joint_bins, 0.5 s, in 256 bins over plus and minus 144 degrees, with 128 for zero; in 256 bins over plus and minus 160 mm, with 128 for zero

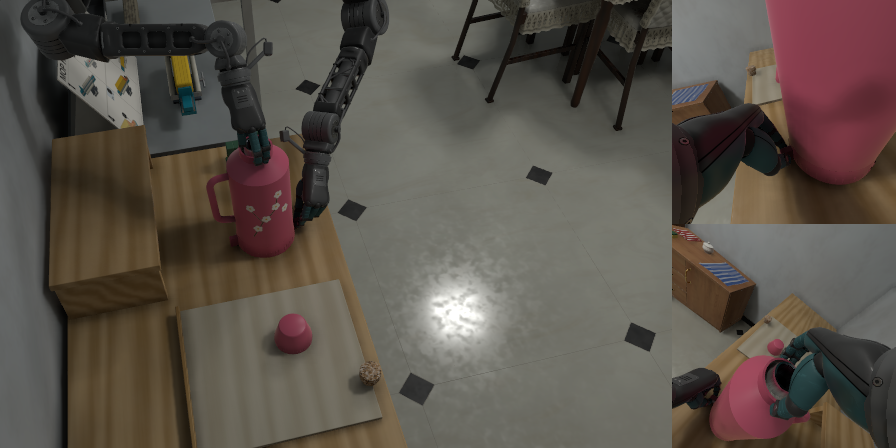R joints 67 28 -80 103 35 -79 70, 557 -25 283, 1 0 -100, 100 9 1, 61, tips 10 8 124, 25 84 125, 7 85 125, -10 43 56. L joints 13 17 -39 80 11 -38 52, 540 55 24, 4 -41 -91, -100 -7 -1, 0, tips 13 -42 123, 15 -62 125, 7 -45 63, -10 -44 56. Torso joints 487. Base. Camera 1627 -118 1263, -64 16 -75, 24 97 0

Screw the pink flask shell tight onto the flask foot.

128 128 128 128 128 128 128 209 117 91 133 130 150 129 129 150 130 128 128 130 128 128 128 128 128 128 128 31 124 164 142 120 86 147 128 129 131 128 129 130 128 128 128 128
